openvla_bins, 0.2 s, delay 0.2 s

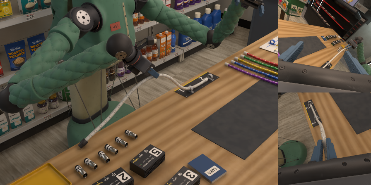R 56 -71 1296, 59 40 71, 53 46 -71, 11. L 495 -379 1546, -21 66 -72, -92 -39 -9, 110. Camera 828, 0 -84 -54

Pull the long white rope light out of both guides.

115 113 99 128 131 130 1 128 128 128 128 128 128 255
